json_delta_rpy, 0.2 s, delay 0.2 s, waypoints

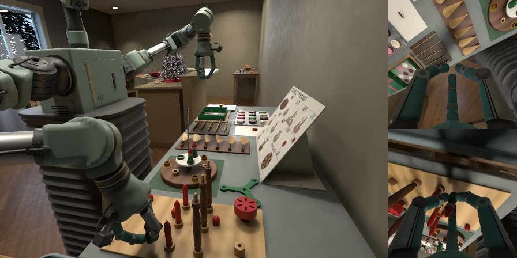R 423 -363 51, 22 18 -96, -92 37 -14, 15, tips 0 -16 146, 14 8 146, -13 7 146. L 423 295 322, 0 0 -100, -1 -100 0, 14, tips 0 15 147, 13 -8 147, -13 -8 147. Base. Camera 614 -660 401, -24 91 -33, 97 24 -4

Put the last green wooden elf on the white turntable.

{"right": {"position": {"x": -51.0, "y": 80.0, "z": 40.0}, "rotation": {"roll": -0.6, "pitch": 0.4, "yaw": -10.7}, "grip": 0.00, "thumb": {"thumb_x": 0.0, "thumb_y": 5.5, "thumb_z": -2.5}, "index": {"index_x": -7.0, "index_y": -4.0, "index_z": -3.0}, "middle": {"middle_x": 7.0, "middle_y": -4.0, "middle_z": -3.0}}, "left": {"position": {"x": -0.3, "y": 0.8, "z": -0.1}, "rotation": {"roll": 0.2, "pitch": 0.1, "yaw": 0.5}, "thumb": {"thumb_x": 0.0, "thumb_y": -0.2, "thumb_z": -0.1}, "index": {"index_x": -0.3, "index_y": -0.1, "index_z": -0.1}, "middle": {"middle_x": 0.3, "middle_y": -0.2, "middle_z": -0.1}}, "base": {"forward": -0.1, "left": -0.1, "turn_left": 0.0}}
